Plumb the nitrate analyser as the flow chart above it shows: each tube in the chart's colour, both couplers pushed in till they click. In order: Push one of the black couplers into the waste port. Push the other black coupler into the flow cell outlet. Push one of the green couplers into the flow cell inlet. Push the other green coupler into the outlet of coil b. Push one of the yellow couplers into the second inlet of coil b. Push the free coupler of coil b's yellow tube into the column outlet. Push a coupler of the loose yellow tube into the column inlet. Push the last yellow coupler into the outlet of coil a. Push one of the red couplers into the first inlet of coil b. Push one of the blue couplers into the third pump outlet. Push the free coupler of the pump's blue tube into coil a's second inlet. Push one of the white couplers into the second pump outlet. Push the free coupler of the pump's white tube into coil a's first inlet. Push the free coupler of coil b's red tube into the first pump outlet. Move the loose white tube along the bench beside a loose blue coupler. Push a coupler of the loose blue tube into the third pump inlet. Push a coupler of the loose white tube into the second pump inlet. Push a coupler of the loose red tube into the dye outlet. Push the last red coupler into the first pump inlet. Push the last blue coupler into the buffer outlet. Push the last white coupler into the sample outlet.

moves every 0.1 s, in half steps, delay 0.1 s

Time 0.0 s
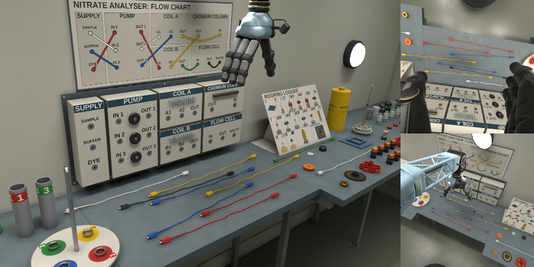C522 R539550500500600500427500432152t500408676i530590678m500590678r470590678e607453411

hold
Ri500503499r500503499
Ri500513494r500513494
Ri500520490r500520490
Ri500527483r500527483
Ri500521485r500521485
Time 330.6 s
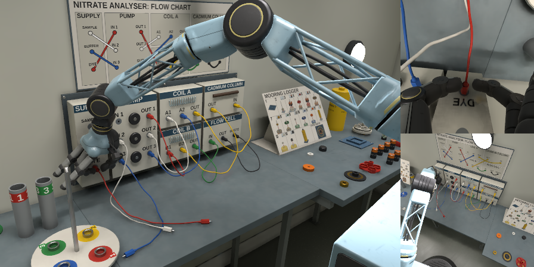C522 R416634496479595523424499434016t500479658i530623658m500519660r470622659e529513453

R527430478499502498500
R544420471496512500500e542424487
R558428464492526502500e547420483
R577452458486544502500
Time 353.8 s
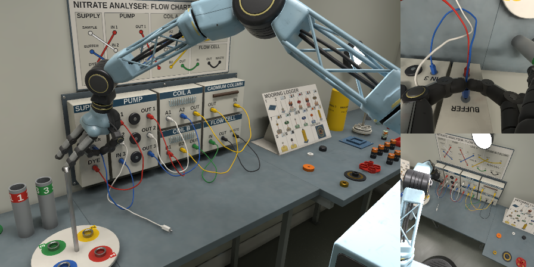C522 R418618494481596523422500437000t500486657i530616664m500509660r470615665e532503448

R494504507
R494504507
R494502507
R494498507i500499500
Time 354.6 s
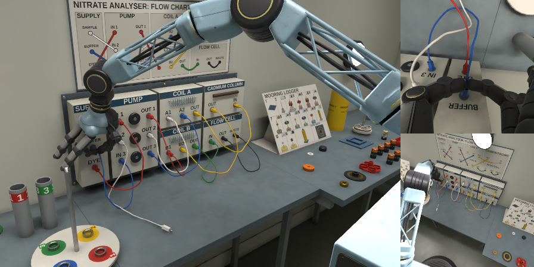C522 R416618495480595524424500435000t500486658i530617664m500509660r470615665e531504448

R489498514500498500500i500502498
R488498517t500505497m500492496
R485496520t500506497m500491496
R485496525r500499501
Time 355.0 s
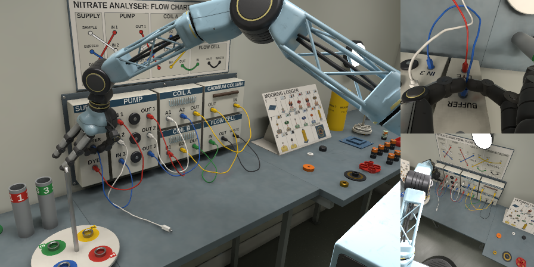C522 R416618496480595523424500435000t500486657i530615665m500508659r470615665e531506449

R483494525i500504497m500490495
R482492524
R482490524t500508496i500503497m500489494r500499501
R484492523
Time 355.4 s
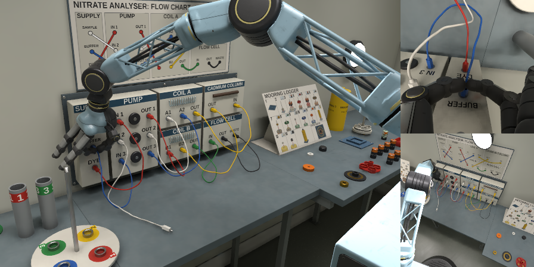C522 R415618497481595523424500435000t500485658i530617663m500507659r470615665e530507449

R491492513t500509495m500488493
R500494504i500495503m500487493r500501499
R501494502
Rt500510494i500495504m500486491r500500499
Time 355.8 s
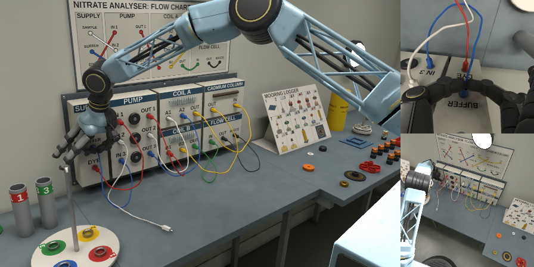C522 R415618497480595524424500435000t500486658i530614665m500507659r470615665e531506449

Rt500511494i500497503m500485491r500498501
Ri500497502m500484490r500496503
R500500500
Rt500512493m500482489r500496503
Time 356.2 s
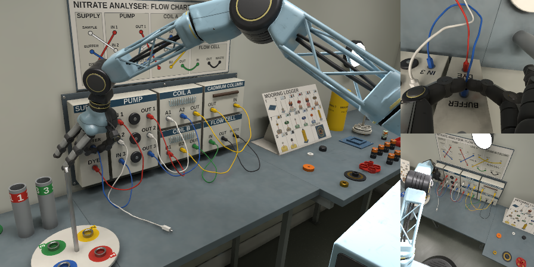C522 R416618497480595524424500435000t500486658i530609668m500507659r470612667e531506449

Rt500512493i500499501
Rm500481488
Rt500513492i500498501m500481487
Rt500510494i500501499m500486491r500502498
Rt500501497i500510493m500498496r500509493
Rt500494500i500514489m500509500r500514489
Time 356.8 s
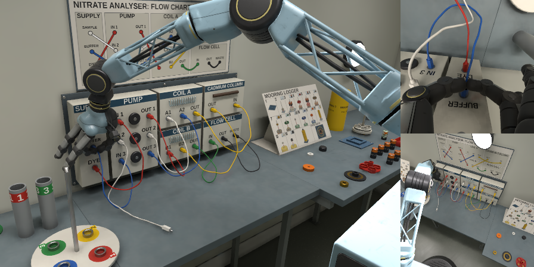C522 R416618497480595524424500435000t500486658i530609669m500507660r470610668e531506449

Rt500493500i500513490m500511500r500512491
Rt500493501m500512502r500508494
Rt500496500i500504497m500506501
Rt500499500m500501500
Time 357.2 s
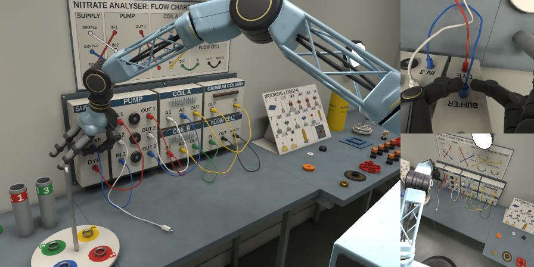C522 R415618497480595524424500435016t500480658i530624657m500519660r470625657e531506449

Rm500499500
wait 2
R503488497
R507472492
R522452477496510502500
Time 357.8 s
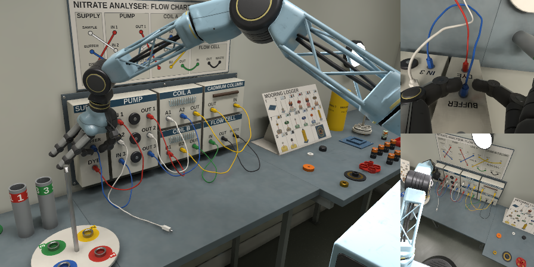C522 R416617496480595524424500435016t500479658i530625657m500519660r470625657e532504448

R538440458492522502500
R552438441488540503500
R564448429484556503500
R573466424481570502500
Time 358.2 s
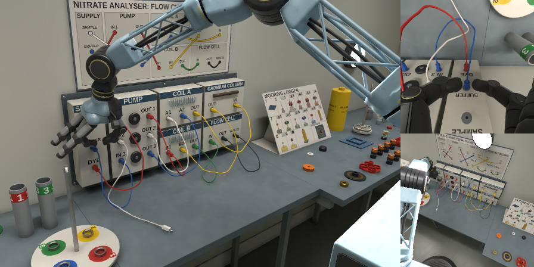C522 R424605487482596522413495451016t500479658i530625657m500519660r470625657e539488441

R577478424481576502500
R579490428483580501500
R576496432483582501500
R576500436484582499500
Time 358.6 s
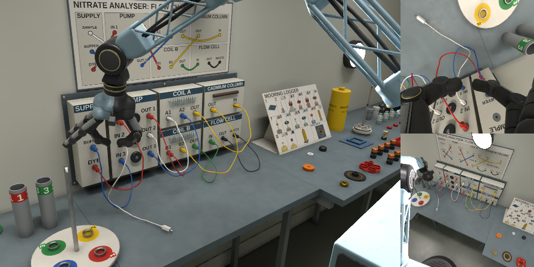C522 R440601472490598518401489504016t500479658i530625657m500519660r470625657e544475429

R575504439486582498500
R573510440488582497500
R572516442489582496500e511474462
R574528446491582495500e506482466
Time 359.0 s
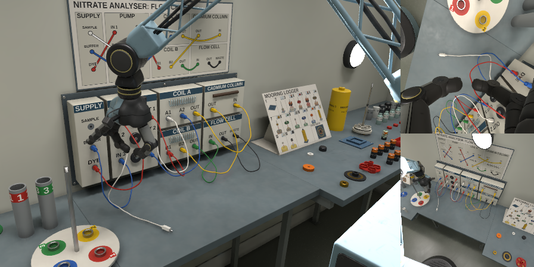C522 R456603459499599512420492559016t500479658i530625657m500519660r470625657e547468419

R574540450493582494500e498488468
R569556459497582493500e486500474
R564570471498582492500
R554590488499580489500
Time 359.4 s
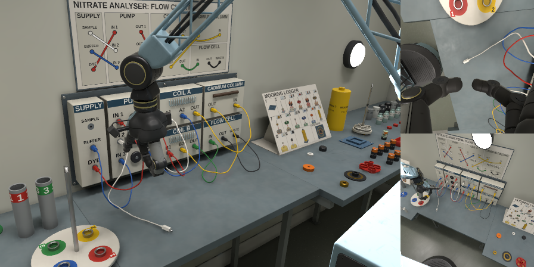C522 R470612450508599507466496594016t500479658i530625657m500519660r470625657e546467414

R543600502500578491500
R521606521502568490500
R503604536503558492500
R484596547502536495500
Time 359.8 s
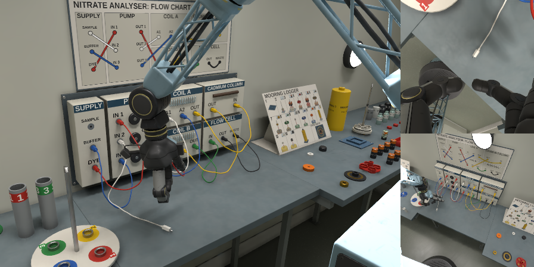C522 R478632452517599501518496598016t500479658i530625657m500519660r470625657e532479416

R475582551502516499500
R476558544
R481538531
R488518517
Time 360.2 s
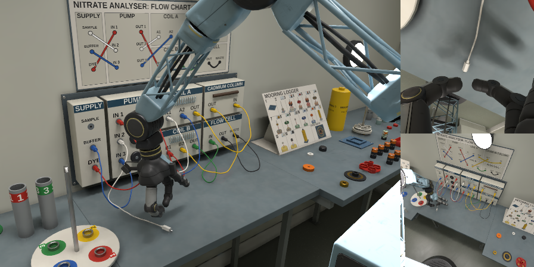C522 R473648461518598499529495595016t500479658i530625657m500519660r470625657e524492422

hold
hold
hold
hold
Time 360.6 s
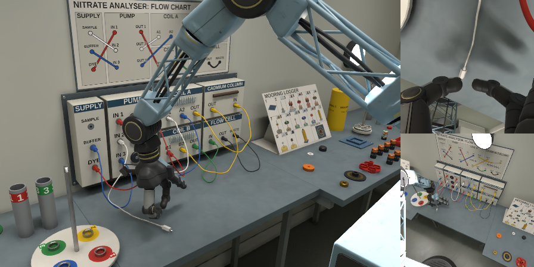C522 R472649462518598500529495596016t500479658i530625657m500519660r470625657e524493423

hold
hold
R501498502
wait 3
R499508498500502500500
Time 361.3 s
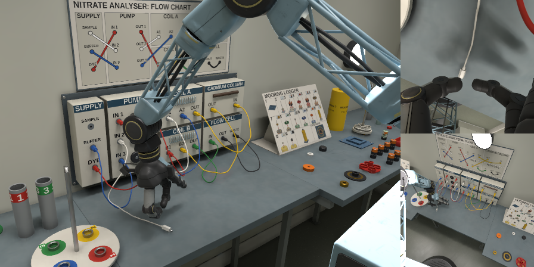C522 R472649462518598500529495596016t500479658i530625657m500519660r470625657e524492423

R499518498500504500500
R498534496500510500500
R497544497500516500500
R498552496499514498500
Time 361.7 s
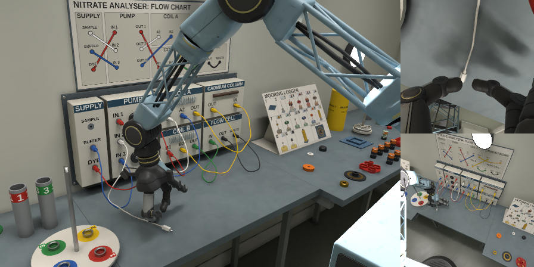C522 R472655462518598499535495593016t500479658i530625657m500519660r470625657e521497424

R499552498500508500500
R499542498
R500526500
R500512500
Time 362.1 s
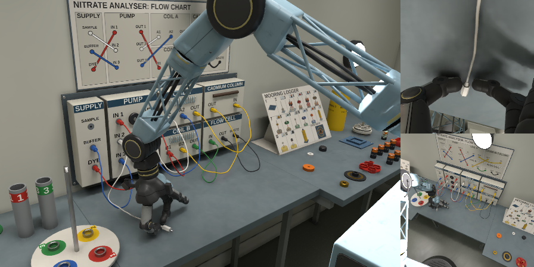C522 R472664461518598498539495592016t500479658i530625657m500519660r470625657e517503425

hold
hold
Rt500503500m500497500
Rt500504500m500495500
Rm500495500
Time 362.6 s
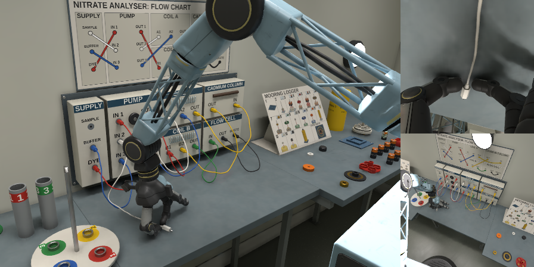C522 R472664461518598498539495592011t500481657i530625657m500516660r470625657e517503425

Rt500504501m500495500
Rm500495500
Rt500503500m500495500
Rt500504500m500495500
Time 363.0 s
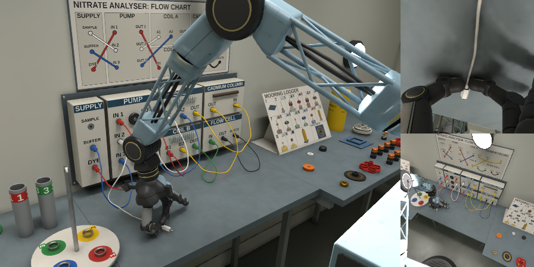C522 R472664461518598498539495592002t500485658i530625657m500510660r470625657e517503425

Rt500504500m500495500
Rt500502498i500499501m500495497
Rt500503498i500498502m500494496r500498502
Ri500497502m500494496r500497502
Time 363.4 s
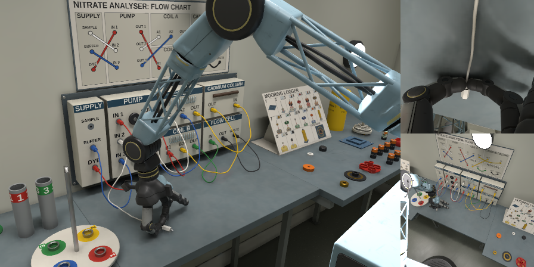C522 R472664461518598498539495592000t500486658i530624658m500508660r470624657e517503425

Ri500497502m500494497r500497503
R500496500i500497502r500497502
R500488500i500495504r500495504
R500474500
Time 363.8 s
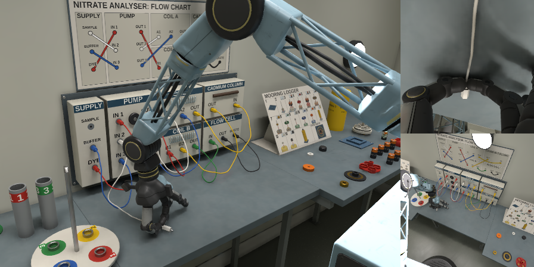C522 R471663461518598498539495592000t500486658i530619661m500508660r470619661e518502425

R502460499i500496503r500496503
R502458499i500498502
R500466500
R500482500i500499501
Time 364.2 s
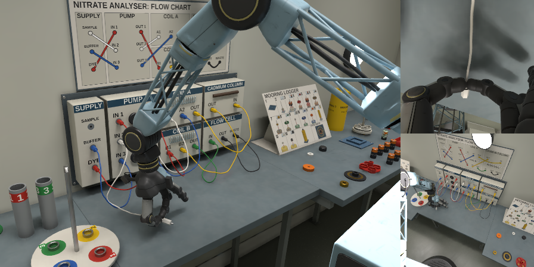C522 R472656461517598498539495592000t500486658i530616664m500508660r470616664e520497423

hold
hold
hold
R508496490
R517490475500498500500e511480490
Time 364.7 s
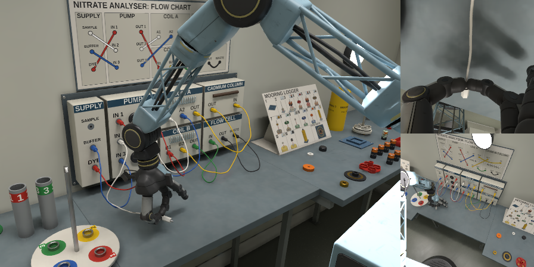C522 R472655461518598498539495592000t500486658i530615665m500508660r470616664e521496423

R525472453498486501500e523458483
R527456439497468503500e537440474
R513430439496448506500e549426473
R497414451495432509500
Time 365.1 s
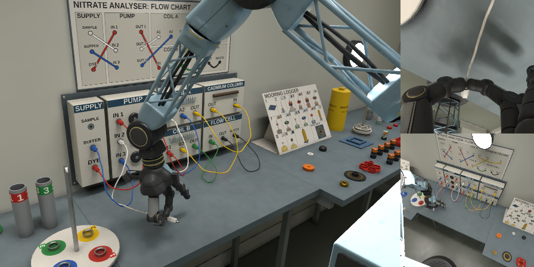C522 R477646450515599500519497598000t500486658i530615665m500508660r470616664e528485418

R476408472494422507500i500501499
R466414489496420506500r500501500
R456424505498420505500i500502499r500501499
R454430515498420505500i500502499
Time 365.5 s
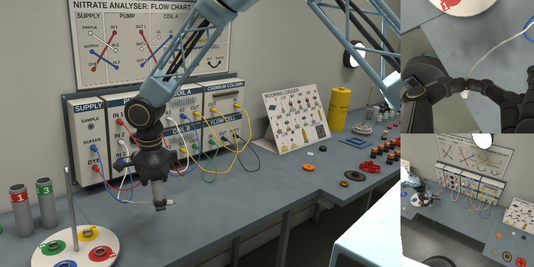C522 R470628447508600505463499593000t500486658i530617664m500508660r470618663e538474417

R452436525500420504500i500501499r500503498
R450442530502420504500i500503497
R447448533504420505500
R447452538506420504500
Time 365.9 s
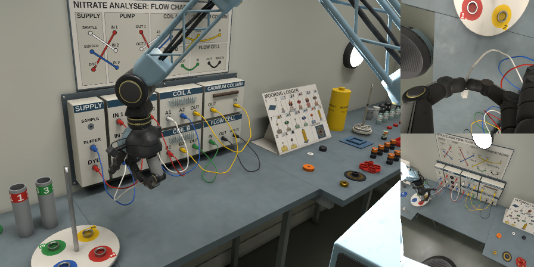C522 R459616452502600509418496558000t500486658i530615665m500508660r470618663e544472423

R447454542507420501500
R445456543507420501500
R443460548509420500500
R443462553511420499500e508522545
